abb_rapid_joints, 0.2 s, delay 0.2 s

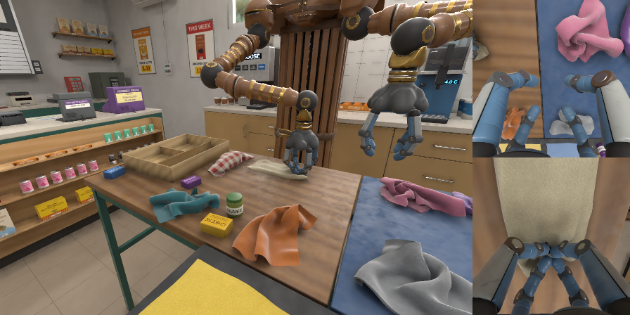R joints 6 66 -108 102 62 -79 -31, 437 160 17, 0 0 -100, -69 72 0, 12, tips 0 -18 176, 12 -1 172, -2 14 173, -12 1 172. L joints 78 87 -105 120 80 -79 -2, 540 426 188, 0 0 -100, -71 71 0, 70, tips 0 45 179, 45 0 179, 0 -45 179, -44 0 179. Torso joints 436. Base. Camera 1256 401 391, -77 -53 -36, -56 83 -2
T_ROB_R: MoveAbsJ [5.9,65.7,-107.9,101.8,61.9,-78.9,-31.5], vmax, fine, tool0;
T_ROB_R: g_MoveTo 12.2;
T_ROB_R: Set_thumb [0.0,-18.2,175.6];
T_ROB_R: Set_index [11.6,-0.6,172.4];
T_ROB_R: Set_middle [-1.8,13.6,172.9];
T_ROB_R: Set_ring [-12.0,1.3,172.1];
T_ROB_L: MoveAbsJ [78.0,87.1,-104.6,119.7,79.9,-78.6,-2.0], vmax, fine, tool0;
T_ROB_L: g_MoveTo 69.6;
T_ROB_L: Set_thumb [0.0,44.6,178.9];
T_ROB_L: Set_index [44.6,0.1,178.9];
T_ROB_L: Set_middle [0.1,-44.7,178.8];
T_ROB_L: Set_ring [-44.5,-0.2,178.9];
Set_torso [436.3];
Set_base [0.0,0.0,0.0];

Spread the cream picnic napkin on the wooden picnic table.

T_ROB_R: MoveAbsJ [7.3,66.7,-106.8,104.5,62.4,-79.9,-31.1], vmax, fine, tool0;
T_ROB_R: g_MoveTo 0.0;
T_ROB_R: Set_thumb [0.0,-9.9,171.0];
T_ROB_R: Set_index [2.7,0.3,167.4];
T_ROB_R: Set_middle [-0.5,4.0,167.7];
T_ROB_R: Set_ring [-4.6,0.2,167.8];
T_ROB_L: g_MoveTo 69.4;
T_ROB_L: Set_thumb [0.0,44.7,178.9];
T_ROB_L: Set_index [44.2,0.1,178.8];
T_ROB_L: Set_middle [0.1,-44.3,178.7];
T_ROB_L: Set_ring [-44.1,-0.2,178.8];
Set_base [-0.1,0.2,0.0];
